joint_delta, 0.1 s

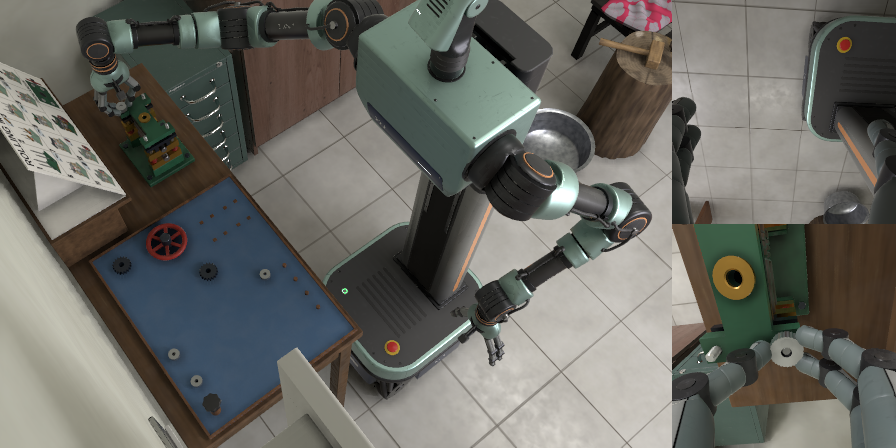R joints 28 52 67 46 -103 -15, 478 -612 978, -1 0 -100, 100 -7 -1, 17, tips 0 -17 145, 12 17 145, -12 16 146. L joints -57 21 118 13 -60 101, 92 309 714, 0 0 -100, 0 -100 0, 126, tips 0 75 145, 12 -74 147, -12 -74 147. Torso joints 772. Base. Camera 757 542 2446, -30 -35 -89, -79 61 2

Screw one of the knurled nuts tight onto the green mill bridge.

R501498501501499787485t500509497i500494498m500494498 L500501500501500500500 B500500500
